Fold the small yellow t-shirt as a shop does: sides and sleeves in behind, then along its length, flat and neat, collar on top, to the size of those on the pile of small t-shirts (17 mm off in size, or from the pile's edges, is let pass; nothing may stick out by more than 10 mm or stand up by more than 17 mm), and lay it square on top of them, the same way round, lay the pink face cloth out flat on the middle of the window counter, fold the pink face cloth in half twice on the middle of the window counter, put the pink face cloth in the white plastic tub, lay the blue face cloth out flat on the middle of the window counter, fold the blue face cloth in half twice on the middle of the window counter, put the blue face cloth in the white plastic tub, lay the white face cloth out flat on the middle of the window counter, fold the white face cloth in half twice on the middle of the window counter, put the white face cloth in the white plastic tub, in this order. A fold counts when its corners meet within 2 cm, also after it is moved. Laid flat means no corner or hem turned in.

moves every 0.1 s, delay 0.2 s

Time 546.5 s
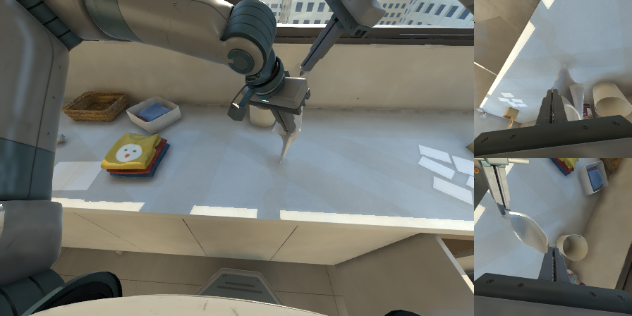C548 R555541378472591531477462590003e628518305 L541566338548583529427520565003e424502334 E506548

R502514495490513505500 L508490478486486505500
R502514495490513504500 L508491480486486505500
R502514496491512504500 L510491481486486505500
R502514496491512504500 L511491482487487504500
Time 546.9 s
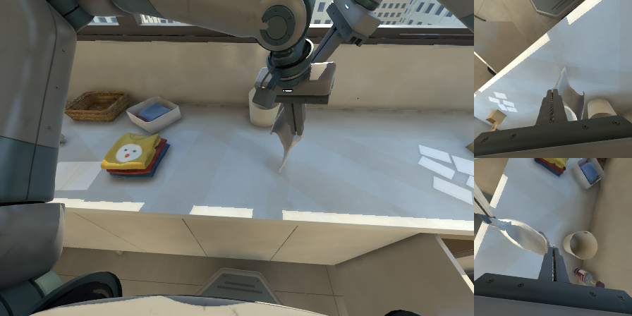C548 R556546376470592525495472596003e629521305 L544563331537590522415523548003e434495331 E506548

R502514496492511504500 L511492484488487504500
R502514495492511504500e503506499 L511493485489488504500e523494496
R501513495493510504500 L510494486489489504500
R501513495493509503500 L511495487490489503500
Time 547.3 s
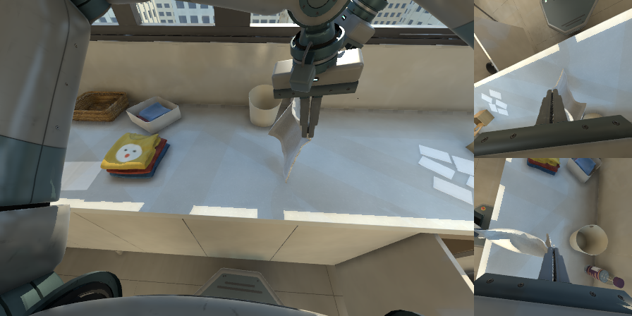C548 R557551375468593520509482598003e630523305 L548560326529595513408524530003e443492330 E506548

R501512496494509503500 L510495488491490503500
R501512497494508503500 L510495490491490503500
R501510497494508503500 L510496491492492503500
R500510496495507502500 L509496492493492502500
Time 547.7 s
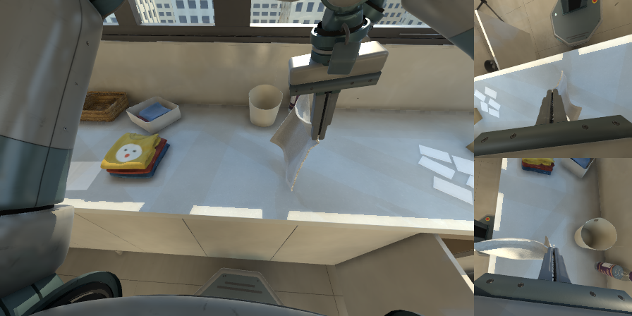C548 R558556374467593516521490597003e632525305 L552559322524597505404523516003e450490329 E506548

R500506497496505502500 L506497493495495501500
R499503498 L502498496
L499499498499499500500
R498499499
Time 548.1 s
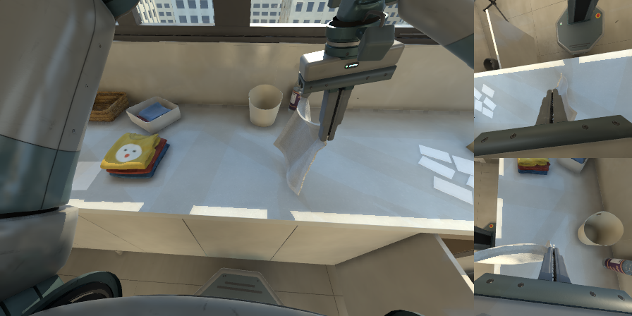C548 R558559373465593514528497596003e633527304 L555558319521598499402521506003e456491328 E506548

hold
L499499499
hold
hold
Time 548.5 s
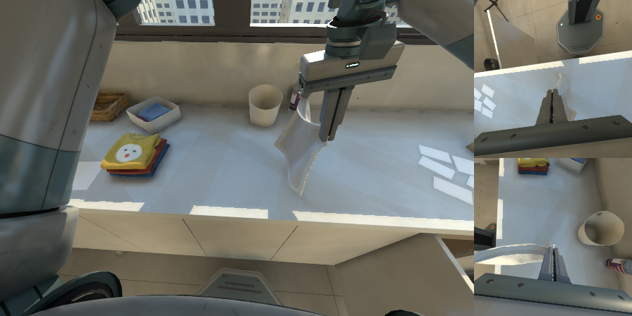C548 R558559374465593513528497596003e633528304 L555558319521598499402521505003e456491328 E506548

R497499499 L498499499
hold
hold
L498499499
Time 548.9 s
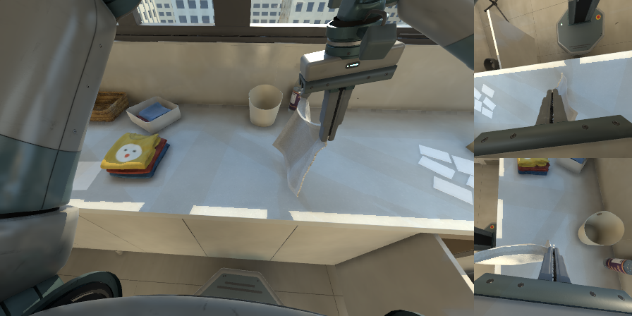C548 R558559374465593513528497596003e633528304 L555558319521598499402521505003e456491328 E506548

hold
hold
hold
hold
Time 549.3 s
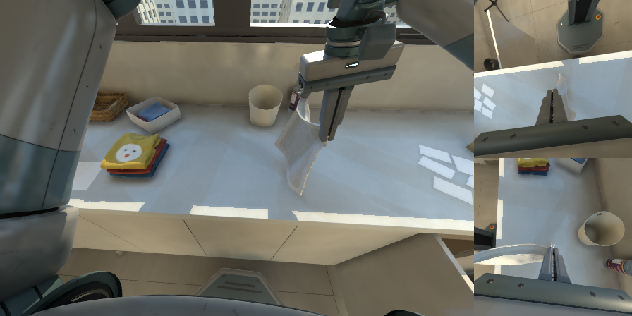C548 R558559374465593513528497596003e633528304 L555558319521598499402521505003e456491328 E506548

hold
hold
hold
hold
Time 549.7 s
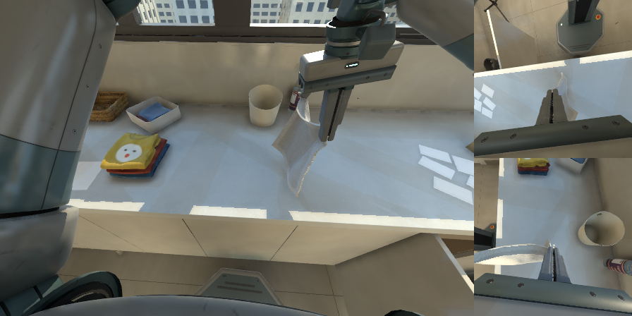C548 R558559374465593513528497596003e633528304 L555558319521598499402521505003e456491328 E506548

hold
hold
hold
hold
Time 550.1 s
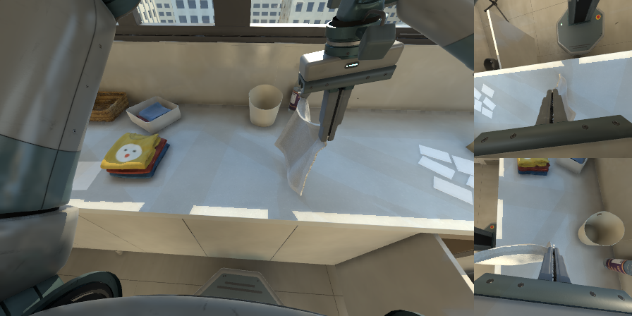C548 R558559374465593513528497596003e633528304 L555558319521598499402521505003e456491328 E506548

hold
hold
R465512503496500492500 L465512502500500499500
R431528507492499485500 L432528505500500498500e430515512
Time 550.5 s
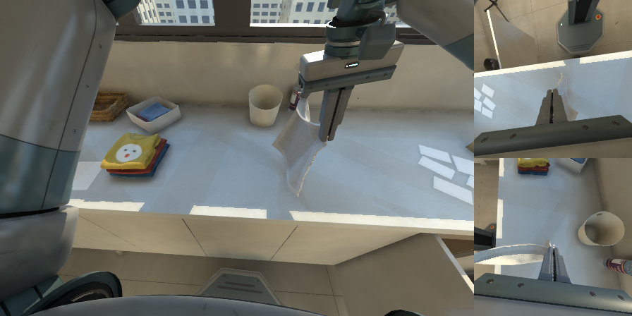C548 R558559374465593513528497596003e633528304 L555558319521598499402521505003e456491328 E506548

R402549511491498478500 L403549508500500496500e401529515
R393565513493497476500 L394565509499500494500e392543512
R399576511495496478500 L399576506499500492500e391558506
R407582509496495481500 L408582504499500491500e391568496
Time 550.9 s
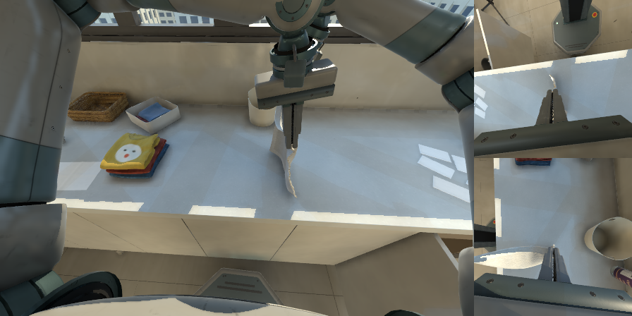C548 R536570377480598504526501596003e615525317 L533568322524597500403524506003e436494331 E506548

R418580507497495485500 L419579502499500490500
R428573506499495489500 L429573501499500490500
R439562505500496493500e421534507 L440562501499500489500
R449552504501497497500e437531502 L450552501500500489500
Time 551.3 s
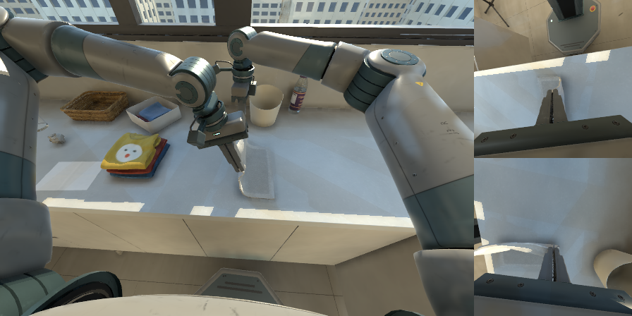C548 R505597380503600498521502598003e577531331 L503596324535594498407535505003e400516331 E506548

R457544504501497500500e448529499 L458543502500500490500
R462537503501497503500e458527498 L462536502500499491500
R466531503501498504500e466524496 L467530502500499491500
R470524502502499505500e474520497 L471525502500499491500
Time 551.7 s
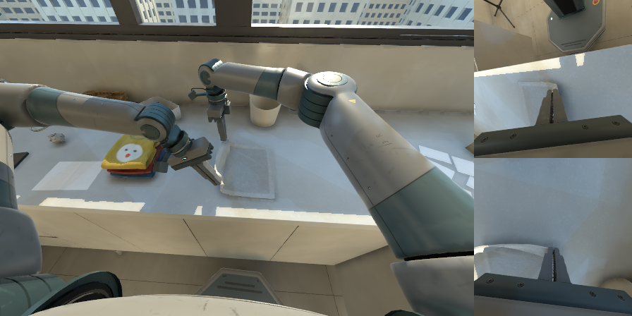C548 R488615382507600498517501598003e554542333 L486614325547588497412547505003e374537319 E506548

R475518501502499505500e480515498 L476519502500500493500
R480514501501498505500 L481514501500500495500
R487509501 L487509501500500497500
R493504500501498502500
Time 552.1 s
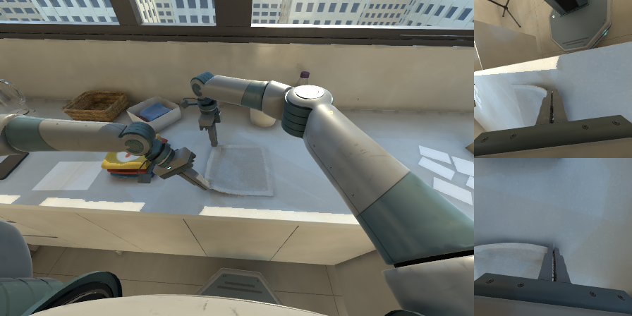C548 R478623383502600499516500599003e545549332 L476622326556583497417556504003e360547306 E506548

R498501498501499501500
hold
hold
hold
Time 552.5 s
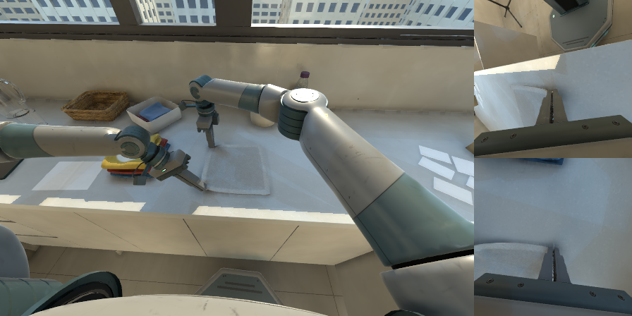C548 R475625384500600500514500599003e543551332 L473624327557582497418557504003e357549302 E506548

R500499499
hold
L502499499
L503499499
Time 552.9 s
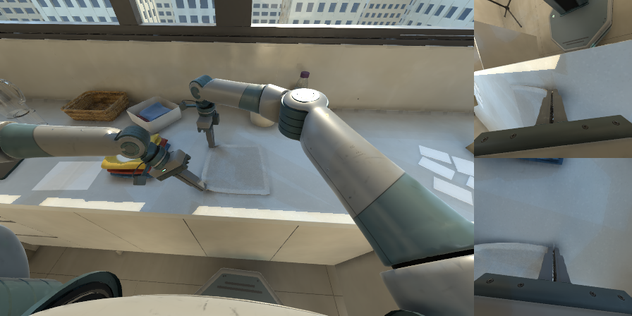C548 R475625384500600500514500599003e543551332 L473624327557582497418557504003e357549302 E506548

hold
hold
hold
R501499498500500500510 L501499498500500500510
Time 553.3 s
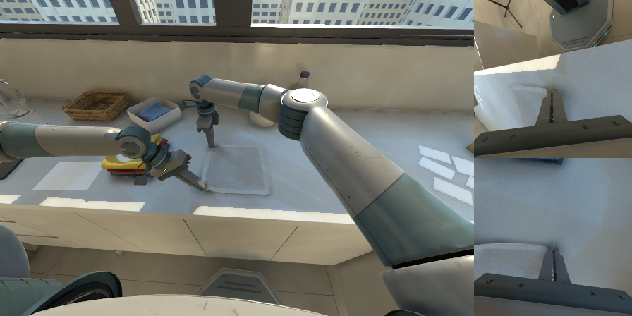C548 R475625384500600500514500599003e543551332 L474624327557582497418557504003e357549302 E506548

R501499499500500500508 L500498498500500500506
R501499499500500500520 L499498498500500500514
R500499499 L497498498
R500499499500499500527 L495498497500500500511
R500498499500497500500 L493497498500500501500
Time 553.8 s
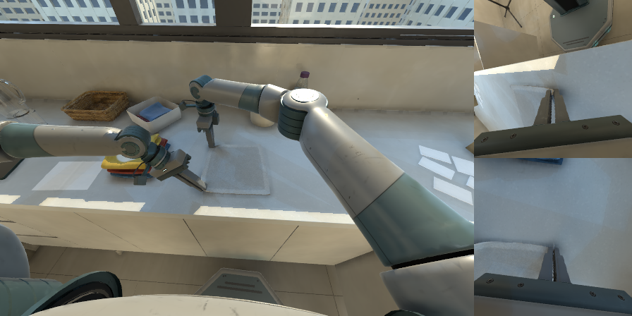C548 R475625384500600500514500599003e542551332 L473624327557582497418557504012e357549302 E506548

R500496500500495500500 L491496498500500502503
R499491500500492500503 L488494499500500505500
R499486500500488500505 L484493499500500506503
R499482500500486500500 L483492499501500507500
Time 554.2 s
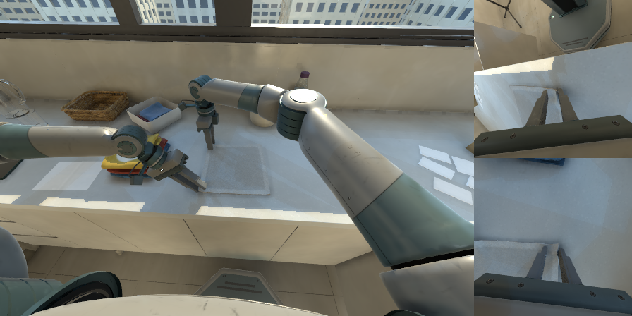C548 R474625384500600500512500599030e542551332 L471623326557582497418557504026e355549300 E506548

R499480500500485500500 L484491499501500508500
R499481499500483500500 L489491499501500509500
R499484499500481500500 L494491500500500509500
R499487499500480500500 L499491500500500509500
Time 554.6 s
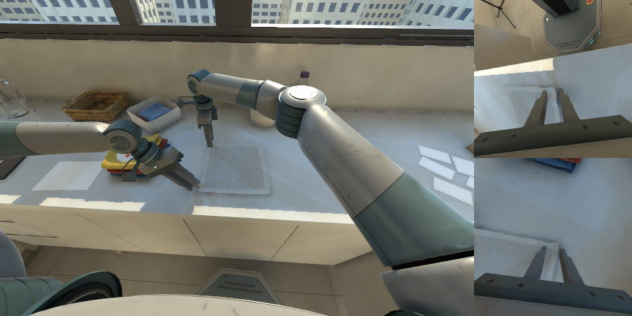C548 R474620385500600500497500600035e541548332 L466621326551586498414551504029e354547298 E506548

R499488499500479501503 L501490499500500509503
R499488498500478501500 L501489499500500509500e514483517
R499489498500478500500e495494497 L501489499500500509500
R499489498500478500500 L501489499501499509500
